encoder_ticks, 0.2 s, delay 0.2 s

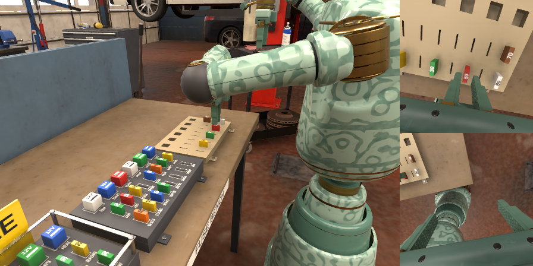R joints 141 61 -101 132 -98 119 -150, 331 -241 300, 0 0 -100, 0 -100 0, 110. L joints 85 16 -87 101 113 -112 121, 431 16 67, 0 0 -100, 0 -100 0, 20. Torso joints 289. Base. Camera 172 838 427, 33 -84 -43, -93 -36 -1
3658,2744,897,3548,935,3397,345,110,3019,2230,1054,3202,3335,778,3429,20,289,0,0,2048

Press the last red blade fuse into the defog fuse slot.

3658,2745,897,3548,935,3397,345,110,3006,2232,1051,3200,3316,786,3421,20,289,0,0,2048
